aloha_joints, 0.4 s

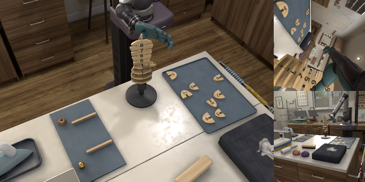R joints 10 5 -43 140 -72 -67 -44, 430 -173 1132, 85 -46 -25, 48 88 2, 96, tips 15 -36 107, 21 130 107, 4 130 108, -12 131 104, -31 125 84. Torso joints 714. Base. Camera 1203 -714 1950, -56 34 -75, 51 86 1
[0.169, 0.083, -0.750, 2.444, -1.253, -1.170, -0.764, 1.00, 0.015, -0.036, 0.107, 0.021, 0.130, 0.107, 0.004, 0.130, 0.108, -0.012, 0.131, 0.104, -0.031, 0.125, 0.084, 0.714, 0.000, 0.000, 0.000]

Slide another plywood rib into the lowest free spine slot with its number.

[-0.046, -0.080, -0.477, 2.519, -0.314, -0.650, -1.032, 1.00, 0.015, -0.037, 0.106, 0.021, 0.130, 0.108, 0.004, 0.130, 0.109, -0.012, 0.131, 0.104, -0.030, 0.125, 0.084, 0.714, 0.000, 0.000, 0.000]
